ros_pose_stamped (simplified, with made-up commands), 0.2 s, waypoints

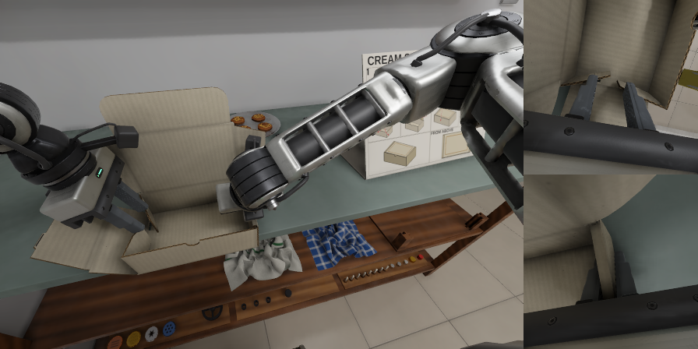R 413 -53 19, 54 2 -84, 1 -100 -1, 12. L 382 146 74, 7 -27 -96, -100 -1 -7, 34. Base. Camera 118 -20 366, 73 -17 -67, -23 -97 0
right_pose: {position: {x: 0.4129, y: -0.0534, z: 0.0187}, orientation: {x: -0.960, y: -0.004, z: -0.281, w: 0.007}}
right_gripper: {position: 0.0119}
left_pose: {position: {x: 0.3820, y: 0.1456, z: 0.0737}, orientation: {x: 0.701, y: -0.699, z: 0.119, w: 0.072}}
left_gripper: {position: 0.0344}
base: {forward: 0.0000, left: 0.0000, turn_left: 0.000}

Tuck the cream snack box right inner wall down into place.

right_pose: {position: {x: 0.4161, y: -0.0524, z: 0.0175}, orientation: {x: -0.957, y: -0.005, z: -0.290, w: 0.008}}
right_gripper: {position: 0.0114}
left_pose: {position: {x: 0.3840, y: 0.1462, z: 0.0726}, orientation: {x: 0.701, y: -0.699, z: 0.119, w: 0.072}}
left_gripper: {position: 0.0361}
base: {forward: -0.0001, left: 0.0001, turn_left: 0.000}
